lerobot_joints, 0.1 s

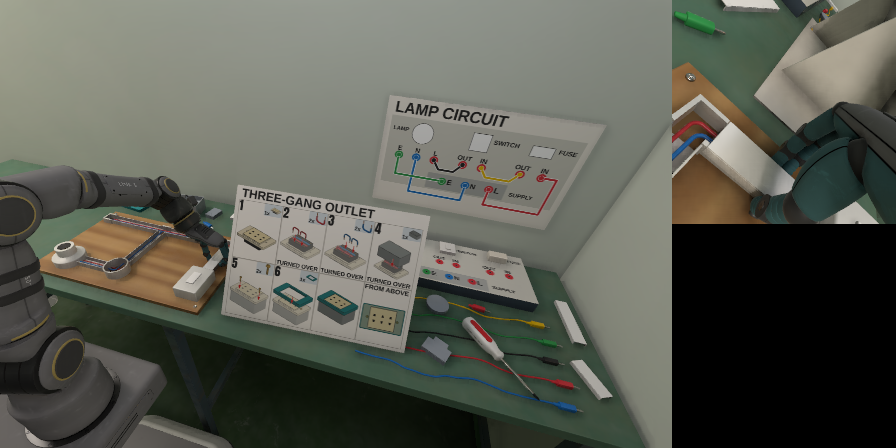R joints -16 7 -16 113 -40 67 111, 420 -105 27, 1 -1 -100, -4 -100 1, 27, tips 11 15 105, 15 54 105, 3 54 105. Torso joints 382. Base. Camera -103 -515 600, 80 15 -58, 24 -97 8
{"j1.pos": -15.9, "j2.pos": 6.7, "j3.pos": -16.2, "j4.pos": 113.5, "j5.pos": -39.6, "j6.pos": 66.7, "j7.pos": 110.6, "grip.pos": 33, "thumb_x.pos": 11.4, "thumb_y.pos": 14.7, "thumb_z.pos": 104.5, "index_x.pos": 15.2, "index_y.pos": 53.7, "index_z.pos": 105.1, "middle_x.pos": 3.3, "middle_y.pos": 54.4, "middle_z.pos": 105.0, "t1.pos": 382.2, "forward.pos": 0.0, "left.pos": 0.0, "turn_left.pos": 0.0}

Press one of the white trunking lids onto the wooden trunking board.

{"j1.pos": -16.0, "j2.pos": 5.0, "j3.pos": -16.1, "j4.pos": 111.4, "j5.pos": -39.3, "j6.pos": 69.6, "j7.pos": 108.0, "grip.pos": 48, "thumb_x.pos": 12.4, "thumb_y.pos": 8.6, "thumb_z.pos": 104.0, "index_x.pos": 15.7, "index_y.pos": 63.7, "index_z.pos": 105.1, "middle_x.pos": 3.3, "middle_y.pos": 63.9, "middle_z.pos": 105.0, "t1.pos": 382.5, "forward.pos": 0.2, "left.pos": 0.0, "turn_left.pos": 0.0}
